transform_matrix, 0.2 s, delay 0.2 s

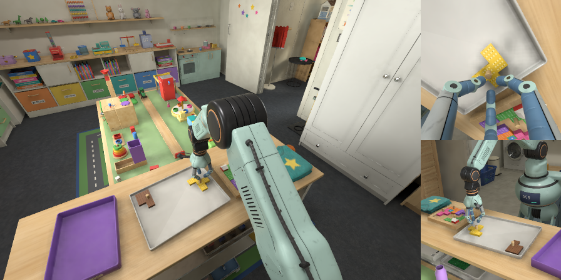R 553 -106 69, 1 0 -100, 37 -93 1, 22, tips 0 -19 147, 17 10 147, -16 9 146. Base. Camera 44 164 750, 66 -42 -63, -54 -84 0
matrix: 0.929 0.371 0.006 0.553 0.371 -0.929 -0.004 -0.106 0.004 0.006 -1.000 0.069; gripper: 0.022; thumb: 0.000 -0.019 0.147; index: 0.017 0.010 0.147; middle: -0.016 0.009 0.146
base: 0.000 0.000 0.000

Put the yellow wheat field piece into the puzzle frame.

matrix: 0.930 0.368 0.005 0.554 0.368 -0.930 -0.005 -0.099 0.003 0.006 -1.000 0.067; index: 0.016 0.010 0.147; middle: -0.016 0.010 0.147
